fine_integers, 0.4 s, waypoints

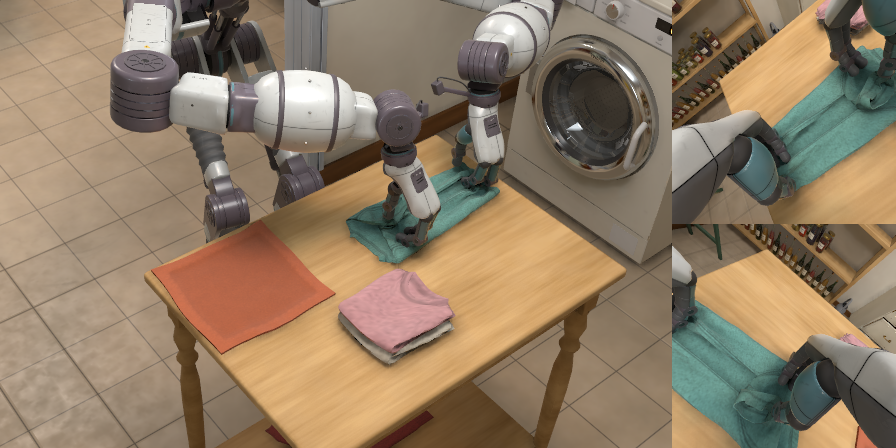R 735 35 840, -38 -14 -92, 87 30 -40, 30, tips 21 33 154, 30 83 155, 6 84 155. L 639 250 833, -41 -5 -91, -90 -11 41, 27, tips 21 -34 154, 30 -81 155, 6 -82 155. Base. Camera 1913 -742 2073, -66 36 -66, 45 89 3
73487,3471,84015,-16619,-23374,5000,3029,2141,3282,15352,3014,8330,15459,579,8372,15465,63929,24968,83301,20935,-18562,-4052,2712,2133,-3407,15365,3027,-8119,15483,573,-8199,15481,0,0,0

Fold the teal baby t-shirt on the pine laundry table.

73668,3506,84116,-16618,-23374,5002,3025,2167,3300,15359,3002,8372,15462,602,8407,15409,64024,24938,83440,20934,-18561,-4053,2642,2138,-3455,15389,3024,-8130,15482,568,-8197,15495,1,-1,0
